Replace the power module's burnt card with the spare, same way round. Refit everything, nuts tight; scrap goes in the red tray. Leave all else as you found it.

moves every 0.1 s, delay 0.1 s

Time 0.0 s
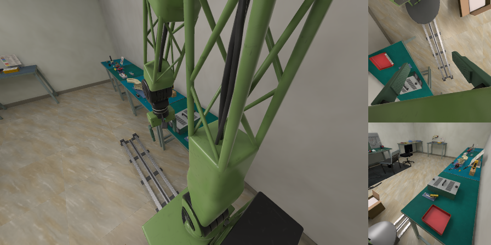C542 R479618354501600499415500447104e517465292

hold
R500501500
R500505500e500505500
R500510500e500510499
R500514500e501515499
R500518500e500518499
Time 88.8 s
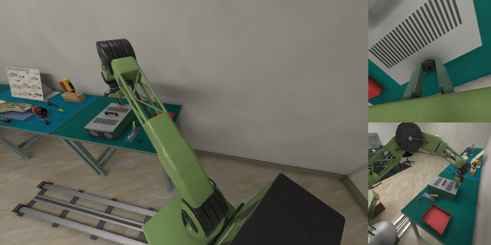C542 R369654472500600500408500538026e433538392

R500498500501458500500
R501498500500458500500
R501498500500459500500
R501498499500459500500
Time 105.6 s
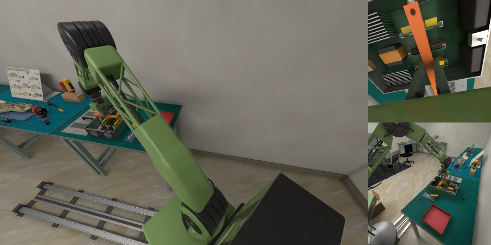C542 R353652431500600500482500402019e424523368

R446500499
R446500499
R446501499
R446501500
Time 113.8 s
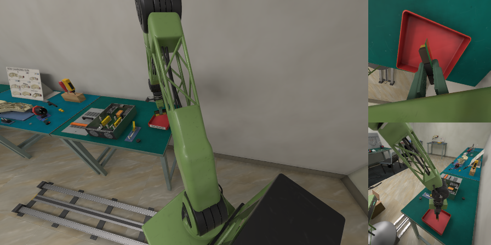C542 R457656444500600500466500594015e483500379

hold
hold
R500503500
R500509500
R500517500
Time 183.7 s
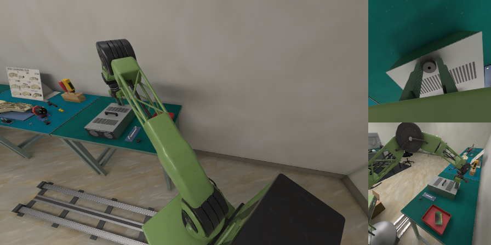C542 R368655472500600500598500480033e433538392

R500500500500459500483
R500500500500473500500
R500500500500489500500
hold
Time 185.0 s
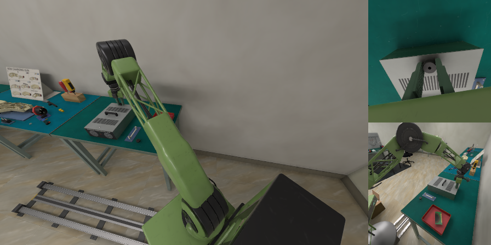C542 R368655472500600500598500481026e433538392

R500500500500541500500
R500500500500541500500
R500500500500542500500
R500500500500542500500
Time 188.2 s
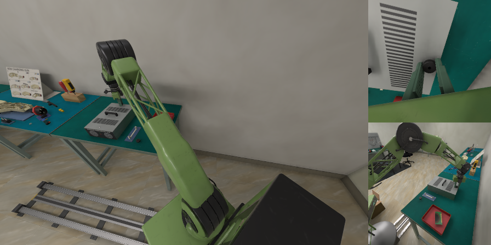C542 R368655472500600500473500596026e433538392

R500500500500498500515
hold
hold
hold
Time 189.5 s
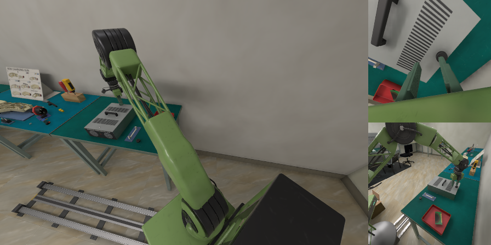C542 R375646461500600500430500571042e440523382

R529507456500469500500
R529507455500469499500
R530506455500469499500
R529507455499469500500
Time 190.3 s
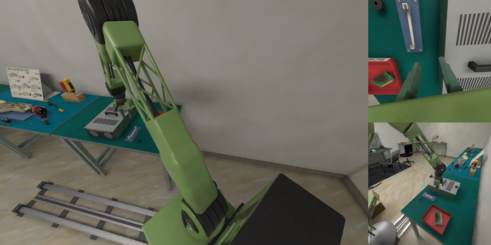C542 R401652422500600501401500486042e452501363

R529508456499469500500
R529508456500469499500
R528510457500468499500
R527514459499467499500
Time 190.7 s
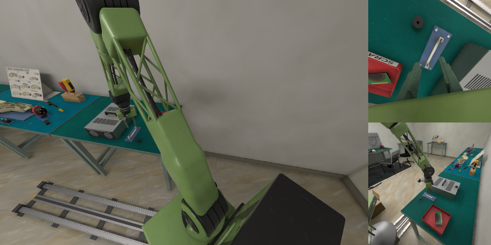C542 R412655405500600501415500448042e456496357

R522520467499468500500
R515525477500472500500
R508525487500478499500
R503520494500485499500
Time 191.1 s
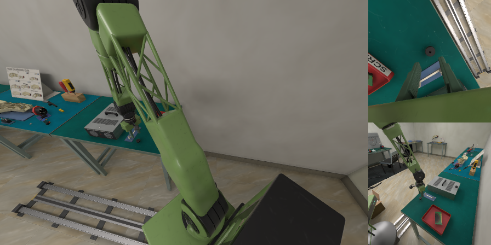C542 R422665390500600500450500413042e454497356

R502513499500491500500
R501506501
R500501500
hold
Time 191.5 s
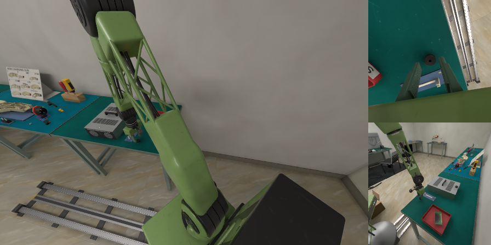C542 R422670390500600500461500408042e452499358

hold
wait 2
R500504500
R500508499500500500495
R500513500
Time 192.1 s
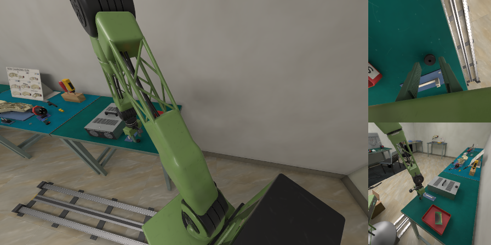C542 R422670390500600500461500408042e451499359

R500515500
R500513500499500500500
R500508499
hold
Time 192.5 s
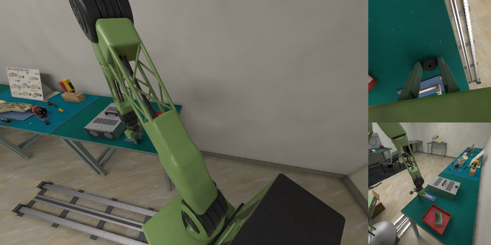C542 R422676389500600500461500408037e448503362

hold
hold
R500500500500500500485
hold
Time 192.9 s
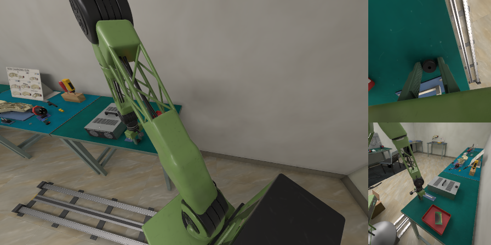C542 R422677389500600500461500408037e448504363

hold
hold
hold
R500500500500500500492
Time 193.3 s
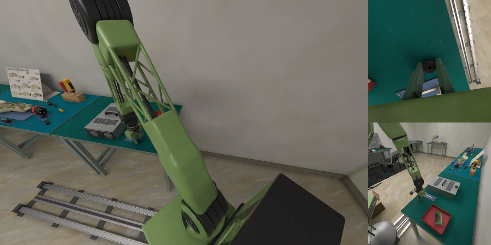C542 R422677389500600500461500408027e448504363

hold
hold
R500494500500498500500
R499486501500494500500
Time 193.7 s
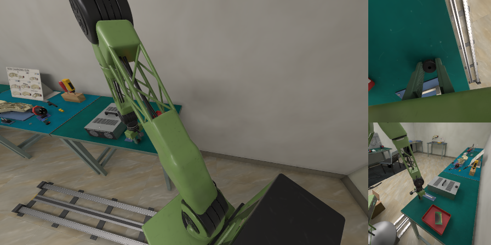C542 R422677389500600499461499408026e448504363

R495474501500485500500
R489467502500476500500
R479464504500469500500
R468468507500465500500
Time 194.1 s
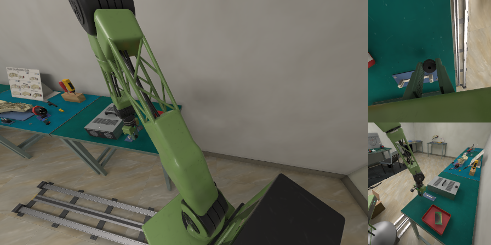C542 R417663390500600499493499400026e453496354

R457475509500465500500
R451481510501466500500
R448485511501466501500
R447486511500467501500
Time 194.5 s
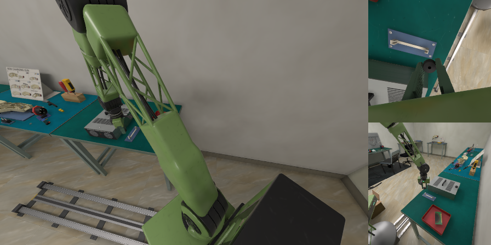C542 R397654395500600500544500410026e448497350

R447487511500467500500
R447488511500467500500
R448487511500467501500
R449488511500468501500
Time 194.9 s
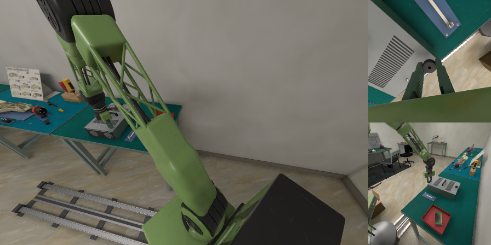C542 R375648399501600500582499442026e438502349

R453490509501470501500
R461494508501473500500
R474499506500479500500
R484504503500486501500
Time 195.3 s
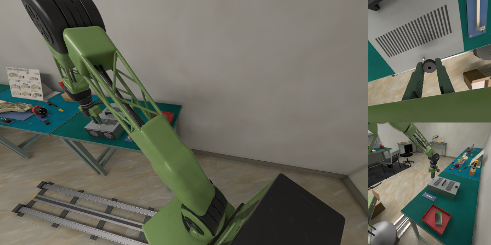C542 R358645403501600500598499478026e430508350

R493504502500493501500
hold
hold
R501500500500500500500
hold
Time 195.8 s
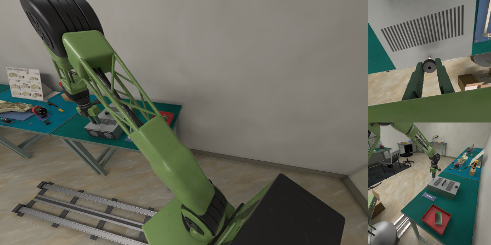C542 R356646403500600500599500484026e428509351

hold
R500502500500498500500
R500504500500496500500
R500509500500492500500
R500512500500488500500
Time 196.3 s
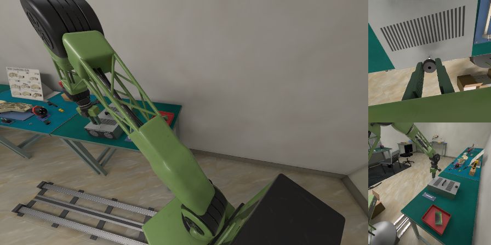C542 R356648403500600500599500489026e428510351

R500513500500485500500
R500510500500484500500
R500508500500483500500
R500506500500482500500
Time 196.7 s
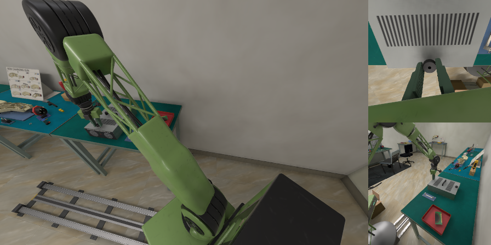C542 R356652403500600500599500512026e426512353

R500504500500483500500
R500502500500484500500
R500501500500486500500
R500501500500488501500
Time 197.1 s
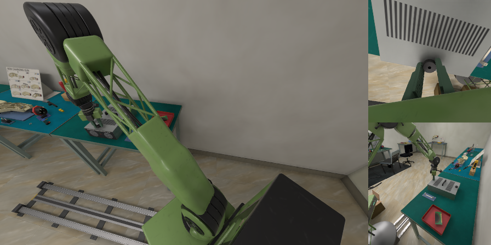C542 R356654403500600500594500533027e425513353

R500501500500491500500
R500501500500494500500
R500501500500496500504
hold
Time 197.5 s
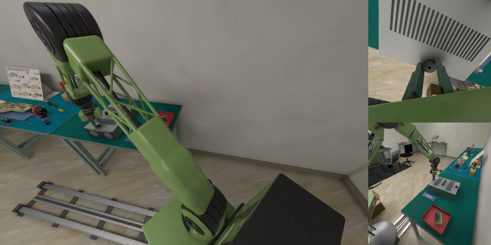C542 R356654403500600500590500544026e425513353

hold
hold
hold
R500500500500516500500
R500500500500533500500
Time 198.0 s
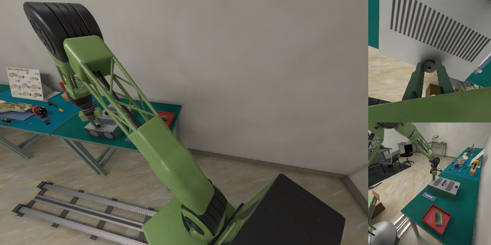C542 R356654403500600500593500537026e425513353

R500500500500541500500
R500500500500541500500
R500500500500541500500
R501500500500541500500
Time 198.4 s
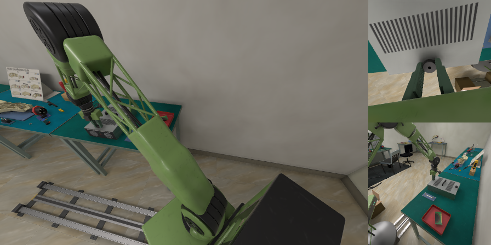C542 R356654403500600500597500477026e425513353

R501500500500541500500
R501500500500541500500
R501500500500541500500
R501500500500541500500
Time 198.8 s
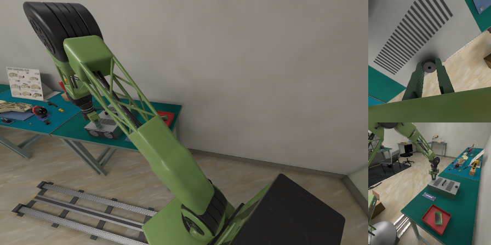C542 R356654403500600500566500425026e426513353

R501500500500541500500
R501500500500541500500
R501500500500541500500
R501500500500541500500
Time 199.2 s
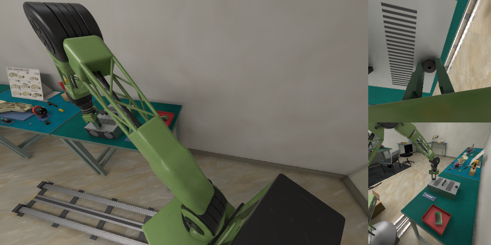C542 R356654403500600500511500401026e425513353

R501500500500541500500
R501500500500541500500
R501500500500541500500
R501500499500541500500
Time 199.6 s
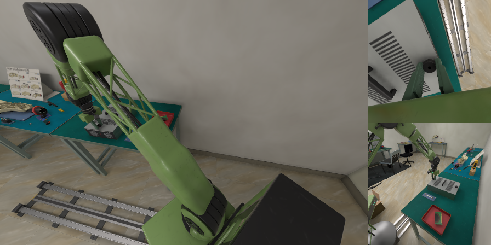C542 R356654403500600500452501412026e425513353

R501500499500541501500
R501500499500541501500
R501500499499541500500
R501500499499541501500
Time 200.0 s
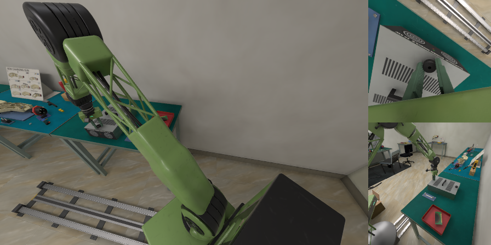C542 R356654403500600501414501449026e425513353

R501500499500541501500
R501500499499541501500
R500500499499541501500
R500500499500541501500
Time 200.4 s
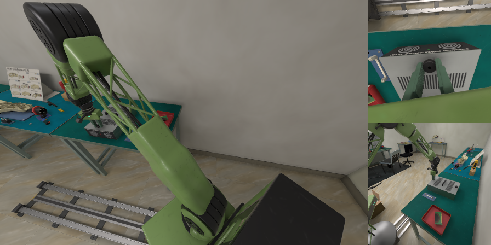C542 R356654403500600500400500508026e425513353

R500500499500541501500
R500500499500541501500
R500500499500541501500
R500500499500541501500
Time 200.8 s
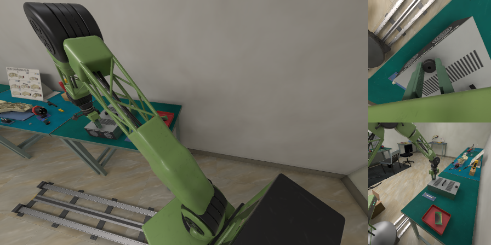C542 R356654403500600500423500564026e425513353

R500500500500541501500
R500500500500541500500
R500500500500541500500
R500500499500541501500
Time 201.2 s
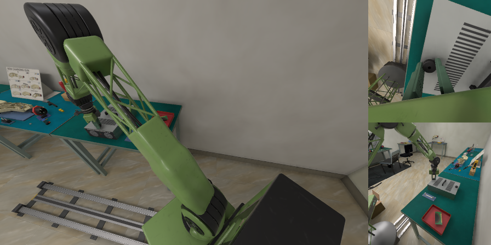C542 R356654403500600500482500598026e425513353

R500500500500539500510
R500500500500526500507
hold
hold
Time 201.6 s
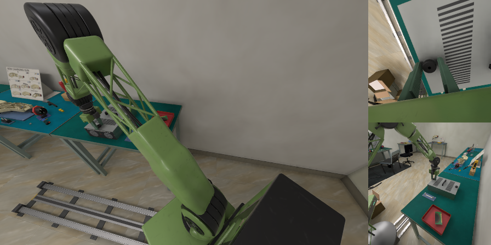C542 R356654403500600500520500598033e425513353

R500500500500498500500
R500500500500485500500
R500500500501468500500
R500500500501460500500
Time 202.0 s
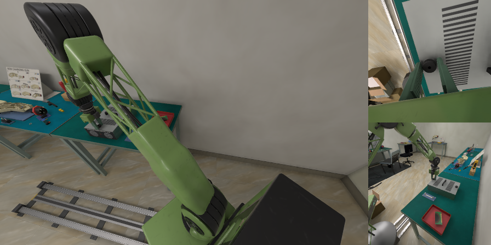C542 R356654403500600500505500600033e425513353

R500500500500459500500
R500500500500459500500
R500500500500458500500
R500500500500458500500
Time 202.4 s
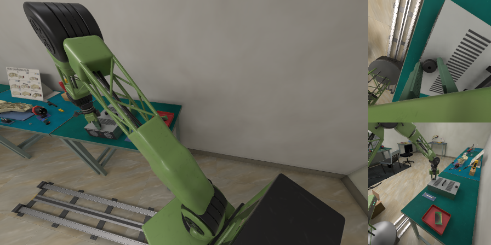C542 R356654403500600500439500579033e425513353

R500500500500459500500
R500500500500459500500
R500500500500458500500
R500500500500458500500
